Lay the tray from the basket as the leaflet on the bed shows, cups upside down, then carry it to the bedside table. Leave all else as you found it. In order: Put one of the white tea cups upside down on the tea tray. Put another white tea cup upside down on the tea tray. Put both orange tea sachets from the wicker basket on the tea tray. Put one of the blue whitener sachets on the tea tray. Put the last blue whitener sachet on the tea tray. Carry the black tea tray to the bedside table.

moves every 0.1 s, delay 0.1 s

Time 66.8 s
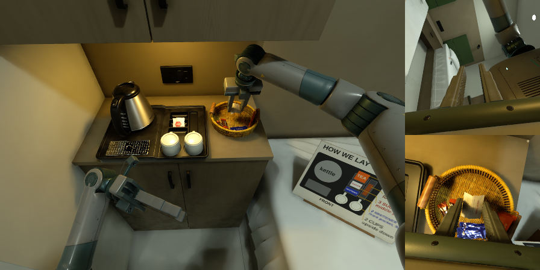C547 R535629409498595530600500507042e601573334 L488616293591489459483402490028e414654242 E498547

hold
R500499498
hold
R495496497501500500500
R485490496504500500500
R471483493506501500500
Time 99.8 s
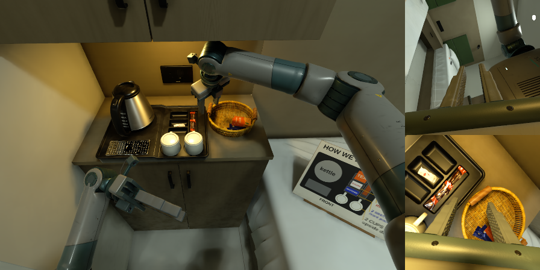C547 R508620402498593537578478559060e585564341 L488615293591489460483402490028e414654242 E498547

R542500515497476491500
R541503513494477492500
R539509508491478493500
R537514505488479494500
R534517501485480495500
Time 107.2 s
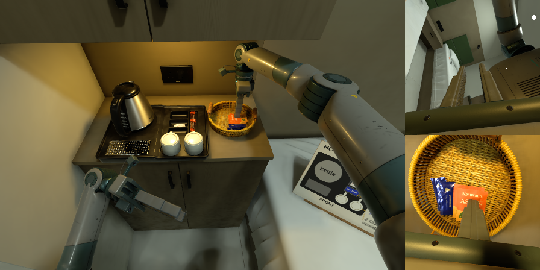C547 R539641410499599486506515599000e574566342 L489615293591489459483402490028e414654242 E498547

R498501500512500499500
R496500499510500500500
R493500500507500500500
R487499501504500500500
R482499502
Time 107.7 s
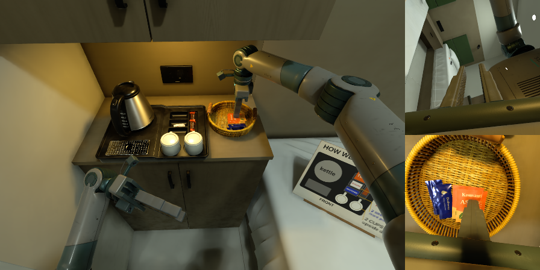C547 R538642411500600499506501600000e584567341 L488615293591489459483402490028e414654242 E498547

R478499502
R479499502
R484499501
R492497500
R497490499
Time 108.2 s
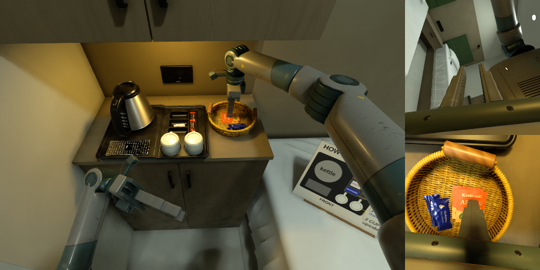C547 R531642412500600500506500600000e579567342 L489615293591489459483402490028e414654242 E498547

R500483499500500500540
R499478498500500500540
R497479497500500500540
R497485497500500501533
R498491497
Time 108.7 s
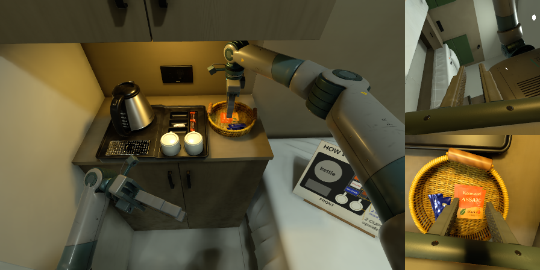C547 R529635412500600500506500600073e578563342 L488615293591489459483402490028e414654242 E498547

R499496498500500500500
R500498498
hold
hold
R502506498497498500494
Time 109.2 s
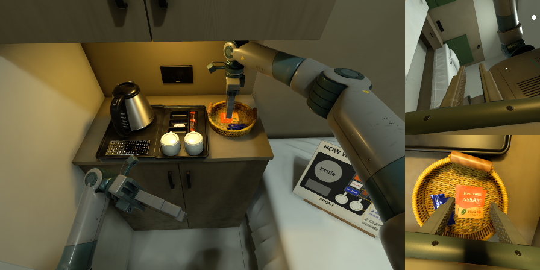C547 R529634412500600500506500600073e579563342 L488615293591489459483402490028e414654242 E498547

R503512498495496500500
R504517498494496500500
R503517498495496500500
R502514498
R501511498
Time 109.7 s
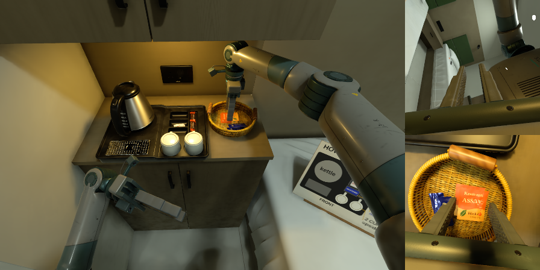C547 R530640412500600493502507600067e574565342 L488615293591489460483402490028e414654242 E498547

R501507499
hold
hold
hold
hold
hold
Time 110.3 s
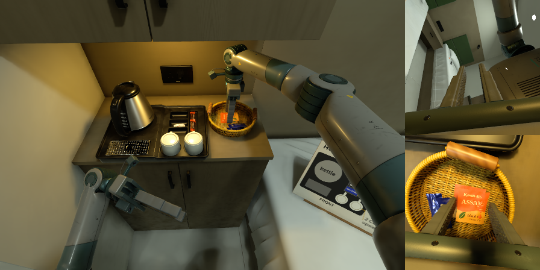C547 R530642412500600493501507600067e573567342 L488615293591489459483402490028e414654242 E498547

hold
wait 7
R501499498500500500487
hold
hold
hold
